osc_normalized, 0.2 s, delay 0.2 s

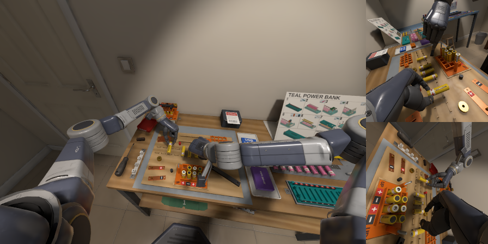R 424 -28 957, 30 -20 -93, 53 85 -1, 10, tips 14 29 124, 15 65 125, 6 43 72, -10 41 65, -22 39 59. L 517 130 906, -40 0 -91, -1 100 1, 4, tips 15 -33 125, 15 -60 126, 6 -45 63, -10 -42 57, -22 -41 51. Base. Camera 117 10 1458, 71 9 -69, 13 -99 0

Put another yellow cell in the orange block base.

[0.079, 0.016, -0.020, 0.076, 0.134, 0.109, 0.79, 0.000, 0.000, 0.000, 0.000, 0.000, 0.000, 0.001, 0.000, 0.006, 0.000, 0.000, 0.000, 0.000, 0.000, 0.000, -0.073, -0.047, 0.107, 0.104, -0.255, 0.166, 1.00, 0.000, 0.000, 0.000, 0.000, 0.000, 0.000, 0.000, 0.000, 0.000, 0.000, 0.000, 0.000, 0.000, 0.000, 0.000, 0.000, 0.000, 0.000]
